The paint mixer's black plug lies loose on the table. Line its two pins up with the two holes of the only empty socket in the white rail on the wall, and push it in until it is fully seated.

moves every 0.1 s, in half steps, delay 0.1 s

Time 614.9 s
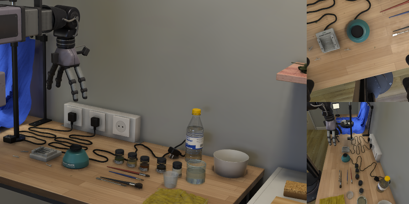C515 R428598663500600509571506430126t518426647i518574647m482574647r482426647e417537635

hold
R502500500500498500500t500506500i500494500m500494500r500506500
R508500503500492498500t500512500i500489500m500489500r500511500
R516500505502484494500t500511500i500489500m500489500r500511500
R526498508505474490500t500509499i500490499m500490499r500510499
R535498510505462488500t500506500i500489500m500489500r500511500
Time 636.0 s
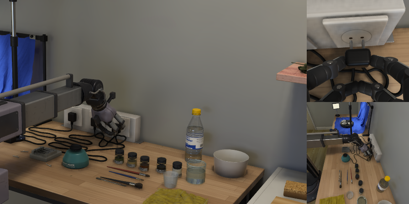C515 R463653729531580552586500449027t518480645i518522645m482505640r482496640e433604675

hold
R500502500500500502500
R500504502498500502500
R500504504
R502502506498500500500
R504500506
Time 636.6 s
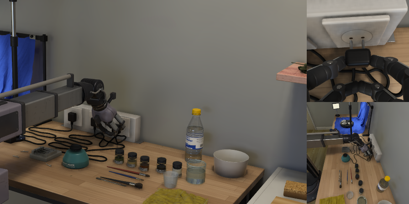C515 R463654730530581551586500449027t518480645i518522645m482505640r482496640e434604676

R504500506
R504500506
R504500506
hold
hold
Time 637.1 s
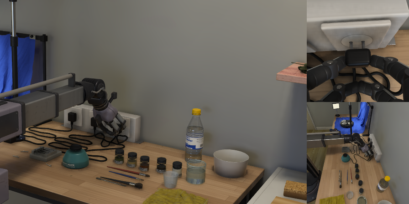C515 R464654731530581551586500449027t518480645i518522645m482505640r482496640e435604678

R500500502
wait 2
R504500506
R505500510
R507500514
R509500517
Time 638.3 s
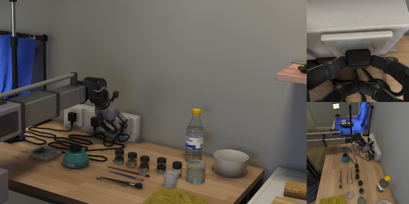C515 R466653735530581551586500449027t518480645i518522645m482505640r482496640e437604682

R514502525
hold
hold
R509502517
R507502510
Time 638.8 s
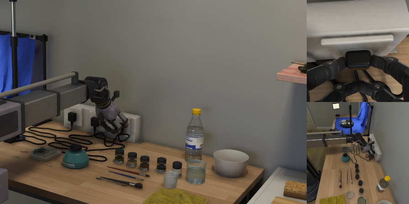C515 R466653735530581550586500449027t517480645i518522645m482505640r482496640e437604682

R504502506
R502502502
R500502500
R500502498
hold
hold
R500500500
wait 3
R500500500500500500500t500523490i500467485m500480488r500520488
Rt500504499i500493499m500496499r500504499
Rt500499500i500500501m500501500r500499500
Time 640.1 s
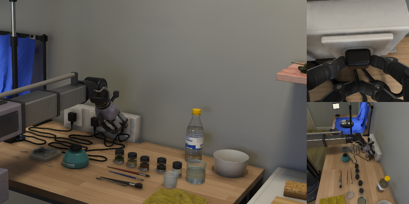C515 R466653735530581551586500450028t518479645i518523646m482506641r482495641e436604681

Rt500499500i500501500m500502500r500498500
Rt500499499i500501499m500502499r500498499
Rt500498500i500501500m500502500r500498500
Rt500493500i500506500m500512502r500488502
Rt500492501i500507500m500517504r500483504
Rt501495501i500505500m500516504r500483504
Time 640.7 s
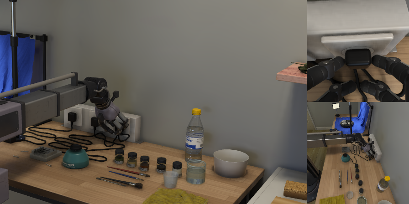C515 R466653735530581551586500449042t518471646i518529646m482517643r482484643e436604681

Rt501500501i500500501m500511503r500489503
R498500498t500497500i500503500m500510502r500489502
R497498492502500500500t500491500i500508500m500513501r500487501
R491494483504500498500t500486500i500513500m500516501r500484501
R486486473508502495500
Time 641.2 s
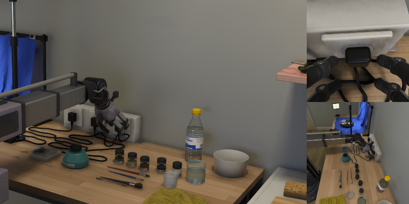C515 R465653733531580552586500449060t518462646i518538647m482536647r482464647e435604679

R480480465513502491500
R479474459517500489500
R478470461519500489500
R480472465517500491500
R484476471515500491500
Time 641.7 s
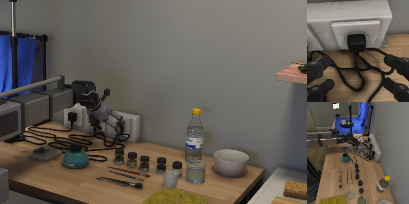C515 R460646723537568563586500449071t519456646i518543647m482543647r482457647e426604662

R491482481510500495500
R495490490506500496500
hold
hold
hold
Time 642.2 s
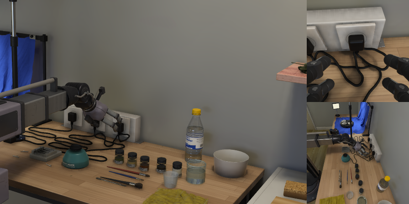C515 R459643721540564566586500449071t519456646i518544647m482543647r482457647e423604658

R500500500
hold
hold
hold
hold
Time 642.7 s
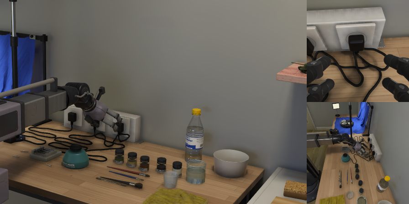C515 R458643721540564566586500449071t519456646i518544647m482543647r482457647e423604658

hold
hold
hold
hold
hold
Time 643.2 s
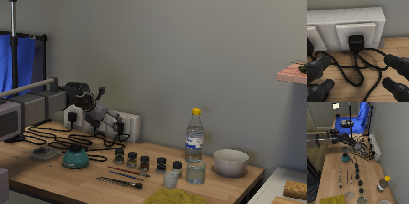C515 R458643721540564566586500449071t519456646i518544647m482543647r482457647e423604658

done
